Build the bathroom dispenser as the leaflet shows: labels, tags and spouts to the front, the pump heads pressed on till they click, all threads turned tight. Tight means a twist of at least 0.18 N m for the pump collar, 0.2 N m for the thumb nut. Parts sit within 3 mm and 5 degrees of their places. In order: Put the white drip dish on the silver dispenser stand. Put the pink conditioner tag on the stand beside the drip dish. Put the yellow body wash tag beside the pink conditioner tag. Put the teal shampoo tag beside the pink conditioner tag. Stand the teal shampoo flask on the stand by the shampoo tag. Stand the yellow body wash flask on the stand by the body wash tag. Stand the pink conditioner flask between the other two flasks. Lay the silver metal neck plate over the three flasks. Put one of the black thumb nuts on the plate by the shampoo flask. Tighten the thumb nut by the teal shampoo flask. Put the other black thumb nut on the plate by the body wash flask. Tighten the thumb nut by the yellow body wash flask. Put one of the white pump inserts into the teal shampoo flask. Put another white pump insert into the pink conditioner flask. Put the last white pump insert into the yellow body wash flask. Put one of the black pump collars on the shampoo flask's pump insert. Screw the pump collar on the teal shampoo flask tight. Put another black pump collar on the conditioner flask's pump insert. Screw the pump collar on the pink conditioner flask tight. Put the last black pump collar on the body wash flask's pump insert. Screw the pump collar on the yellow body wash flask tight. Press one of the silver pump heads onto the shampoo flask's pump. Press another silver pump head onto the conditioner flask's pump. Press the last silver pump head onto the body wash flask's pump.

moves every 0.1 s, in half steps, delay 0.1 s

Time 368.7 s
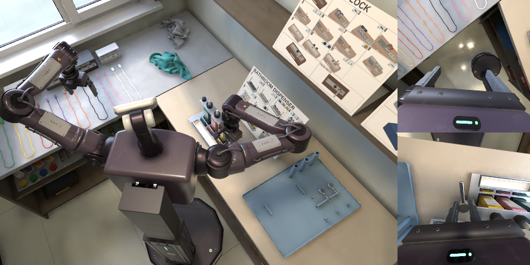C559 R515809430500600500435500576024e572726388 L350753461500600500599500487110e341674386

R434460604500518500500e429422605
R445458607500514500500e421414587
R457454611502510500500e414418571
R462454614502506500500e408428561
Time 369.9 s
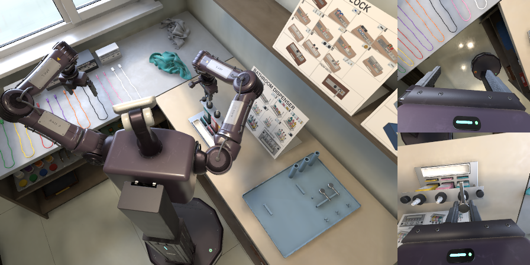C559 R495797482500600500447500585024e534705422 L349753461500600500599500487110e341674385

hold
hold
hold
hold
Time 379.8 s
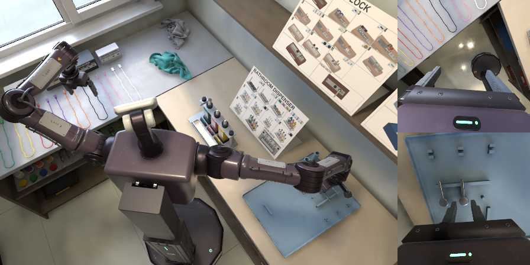C559 R631840369499600500414499449034e577725341 L350753461500600500599500487110e341675386

R498526498
R498520498
R498514498
R498508500
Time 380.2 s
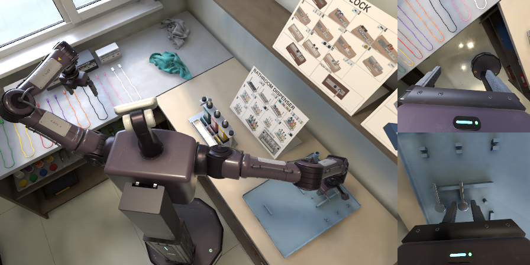C559 R631846368500600500414500450034e578727343 L350753461500600500599500487110e341675386

R498502500
hold
R498498498
R498498498500500500466
hold
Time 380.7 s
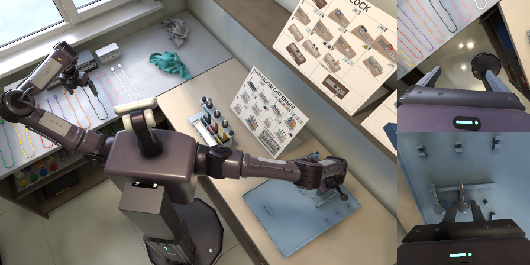C559 R631847368500600500414500450034e578727344 L350753461500600500599500487110e341675386

hold
hold
hold
hold
hold
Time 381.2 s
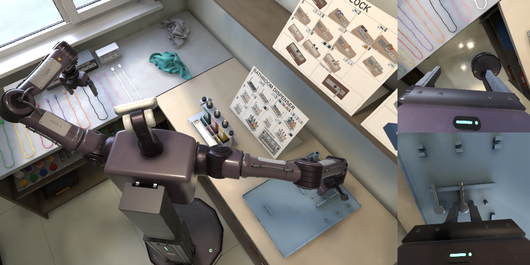C559 R631847368500600500414500450024e578727344 L350753461500600500599500487110e341675386

hold
R498482500
R498460498
R497430497
R496404499e488472454
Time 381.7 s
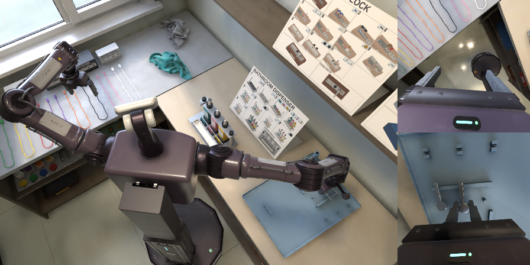C559 R631839368500600500414500450024e577723339 L350753461500600500599500487110e341675386

R491388504500502500500e485474456
R480384514500506502500e484476460
R457404537500516502500e488480473
R433432563500526502500e491478486
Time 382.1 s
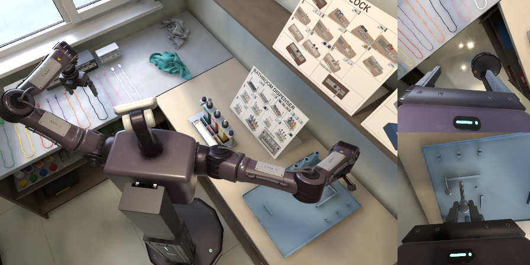C559 R626815373500600500411500455024e573717329 L350753460500600500599500487110e341674386

R415464577500532500500
R410490582500534500500
R407502586500534502500e511504525
R407504586500534502500e514508536
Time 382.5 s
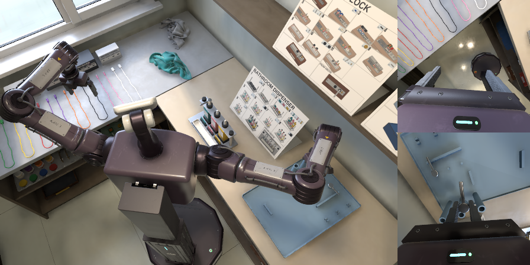C559 R607811391500600500402500479024e573716331 L349753461500600500599500487110e341674386

R405504583500536500500e516522538
R405502583502536500500e517532545
R407502584502534500500
R407504584500534500500
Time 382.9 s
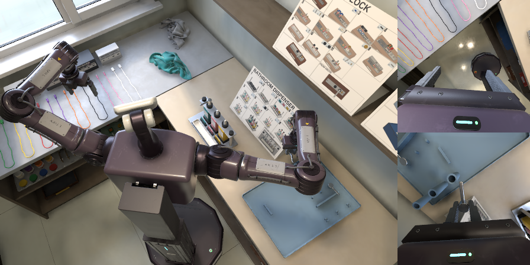C559 R587812411500600500400500506024e577722341 L349753461500600500599500487110e341675386

R407504584500536500500
R410502582500534500500
R423502569500530500500e500528580 Le501500506
R436502555500524500500e499510569
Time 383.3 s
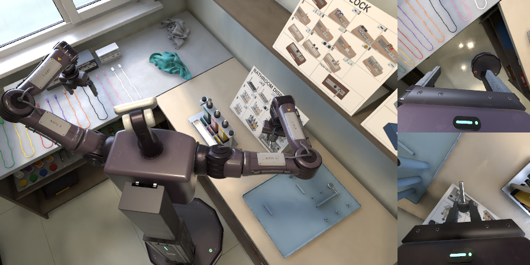C559 R568813429500600499405500531024e579731359 L349753461500600500599500487110e341675386

R443498551502522500500e495502567
R432496555500526500500e490496580
R415490567500530500500e480492598
R402478572500534500500e472482604
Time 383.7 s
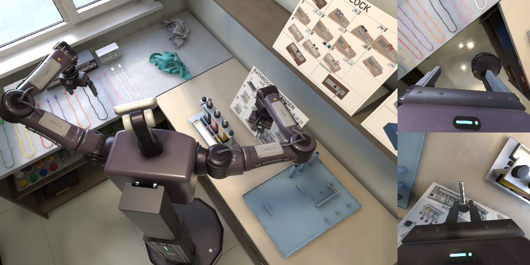C559 R552812443500600500413500549024e577730376 L350752461500600500599500487110e341675385

R397468567500534500500e463474600
R397456557502532500500e457462591 Le499498506
R397446547502532500500e451450583
R399438539500530500500e444436576
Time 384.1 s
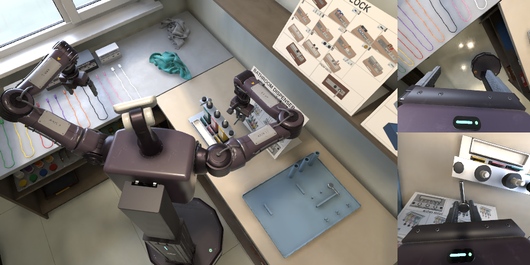C559 R530803457500600500428500570024e568721396 L349753461500600500599500487110e341675385

R400432533500528502500e436420566
R407442532500526502500e432424556
R416464528500526500500e429438550
R442496520500518500500e445460535
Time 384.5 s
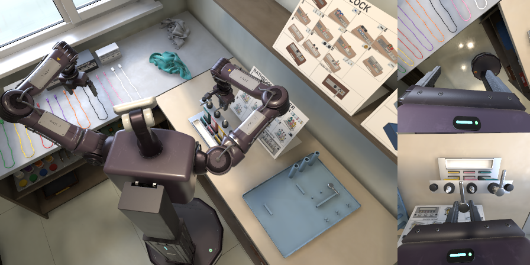C559 R509792465500600500444500583024e553705409 L349753461500600500599500487110e341675385

R475524509e473492521
R496534499502502502500e491510512
R503526497
R503514497
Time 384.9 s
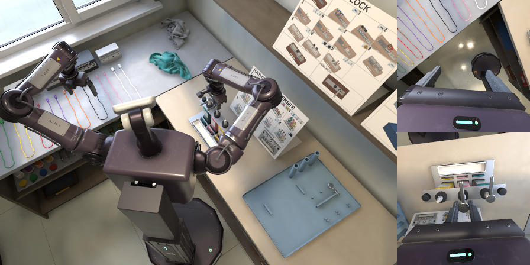C559 R505797467500600500448500585024e550705412 L349753461500600500599500487110e341675385

R501508496500500500500
hold
hold
hold
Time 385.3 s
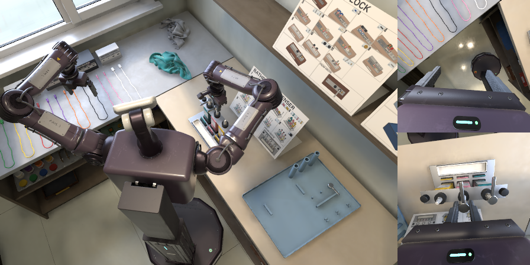C559 R505798466500600500448500585024e550705412 L349753461500600500599500487110e341675385

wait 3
R503500497
R505500497
hold
hold
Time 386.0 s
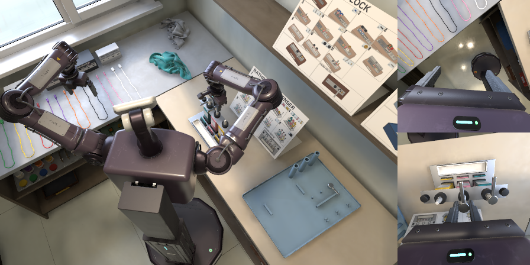C559 R505799466500600500447500585024e551705412 L349753461500600500599500487110e341675385

hold
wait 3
R502510498
R502520498
R502520498
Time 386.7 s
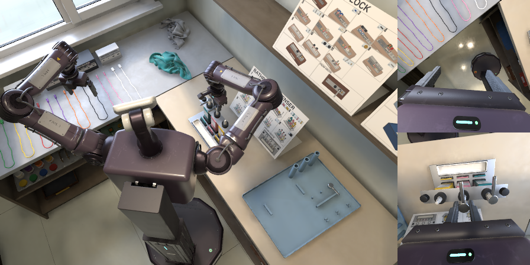C559 R506800466500600500448500585024e550707412 L349753461500600500599500487110e341675385

R502516498
R503510497
R501504496
hold
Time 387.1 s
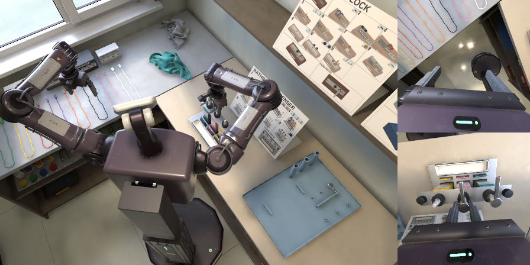C559 R506803466500600500448500585024e551708413 L349753461500600500599500487110e341675385

R502502498
R502502498
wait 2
R503508497
R503514497
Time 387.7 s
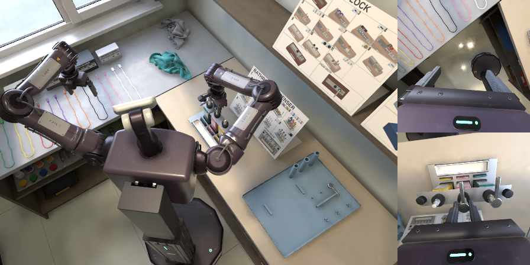C559 R506803467500600500448500585024e550708413 L349753461500600500599500487110e341675385

R502518498
R502518498
R503518497
R504516499
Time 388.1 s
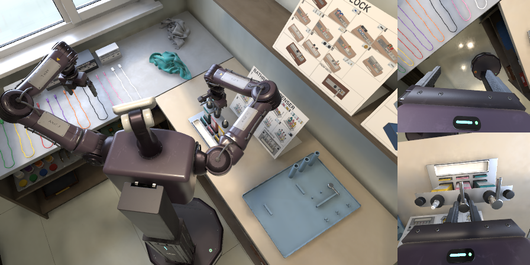C559 R505806466500600500448500585024e550709414 L349753460500600500599500487110e341675386

hold
R503512497
hold
hold
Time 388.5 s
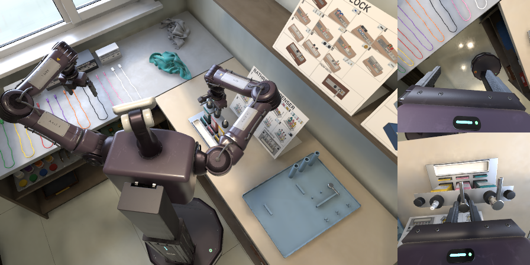C559 R505806466500600500448500585024e550709414 L349753461500600500599500487110e341675386

R505506497
R503502497
R503498497
R503496497
